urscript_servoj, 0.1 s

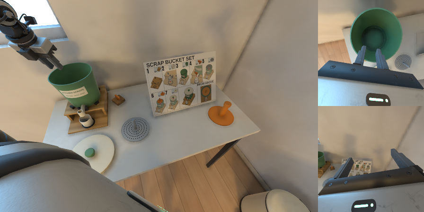R joints 82 54 -14 126 -100 77 7, 390 -180 684, 81 58 -7, 55 -72 43, 110. L joints 85 103 -79 91 -96 79 9, 338 630 305, 27 17 -95, 36 -93 -6, 30. Torso joints 469. Base. Head 26 49. Camera 110 34 580, 59 29 -75, 44 -90 0
servoj([1.4386, 0.9452, -0.2512, 2.2002, -1.7511, 1.3432, 0.1274]) # right
rq_move(0) # right
servoj([1.4921, 1.7897, -1.3805, 1.5832, -1.6672, 1.3768, 0.1601]) # left
rq_move(186) # left
set_torso([0.469])
set_base([0.000, 0.000, 0.0000])
set_head([0.4516, 0.8501])

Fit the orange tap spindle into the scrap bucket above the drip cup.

servoj([1.4366, 0.9474, -0.2484, 2.2001, -1.7484, 1.3428, 0.1254]) # right
servoj([1.4911, 1.7884, -1.3799, 1.5860, -1.6693, 1.3773, 0.1640]) # left
set_base([0.000, 0.000, -0.1023])
set_head([0.4493, 0.8501])
